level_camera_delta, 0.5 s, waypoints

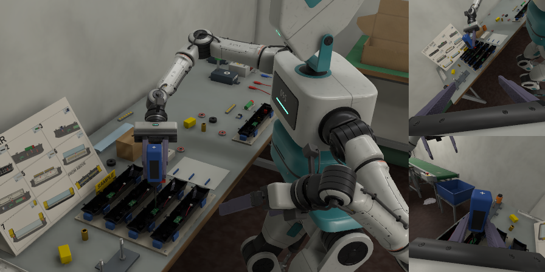R -121 854 1197, 4 44 -90, -100 0 -5, 42. L 118 721 880, -53 67 53, 84 34 41, 128. Base. Camera 1009, 1 52 86, 100 -3 0

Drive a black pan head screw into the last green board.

R502515500503500498490 L499500500500500500500 B500500500
